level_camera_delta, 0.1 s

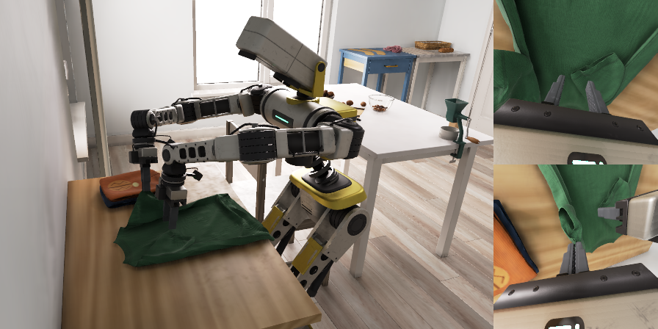R -292 599 1154, 7 92 -39, 49 -37 -79, 3. L -206 658 1057, -11 99 -9, 48 -3 -87, 41. Base. Camera 710, 1 41 91, 100 -3 0

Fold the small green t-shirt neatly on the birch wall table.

R500500500500500500499 L499513501499500499500 B500500500
